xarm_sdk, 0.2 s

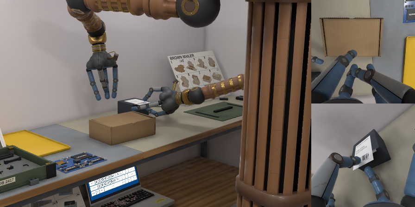R 918 -88 876, 86 45 -26, -23 -12 -97, 21, tips 0 -22 177, 143 0 159, 0 19 177, -144 0 159. L 768 211 988, -22 -4 -97, -80 57 16, 0, tips 0 -28 160, 32 -5 189, -1 -37 191, -32 -4 190. Base. Camera -1044 1094 1412, 82 -52 -23, -53 -85 1
right.set_servo_cartesian([918.3, -87.6, 876.0, -105.0, -0.1, -62.4])
right.set_gripper_position(92)
right.move_thumb(0.0, -21.9, 177.3)
right.move_index(143.3, -0.1, 159.4)
right.move_middle(-0.2, 18.8, 176.7)
right.move_ring(-144.0, -0.1, 159.3)
left.set_servo_cartesian([767.9, 210.9, 988.0, 170.7, -9.1, -123.9])
left.set_gripper_position(0)
left.move_thumb(0.0, -27.9, 159.8)
left.move_index(31.7, -5.3, 189.4)
left.move_middle(-1.0, -37.2, 190.7)
left.move_ring(-32.2, -3.9, 190.0)
base.move(0.0, 0.0, 0.0)

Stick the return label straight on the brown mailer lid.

right.set_servo_cartesian([929.8, -84.6, 876.4, -104.9, 0.0, -62.7])
right.set_gripper_position(19)
right.move_thumb(0.0, -13.9, 173.3)
right.move_index(135.3, -0.1, 165.4)
right.move_middle(-0.2, 7.8, 170.7)
right.move_ring(-136.0, -0.1, 165.3)
left.set_servo_cartesian([768.1, 211.0, 987.9, 170.7, -9.1, -123.9])
left.move_thumb(0.0, -29.5, 158.3)
left.move_index(32.5, -5.9, 190.0)
left.move_middle(-1.0, -32.2, 189.7)
base.move(-0.1, 0.0, 0.0)
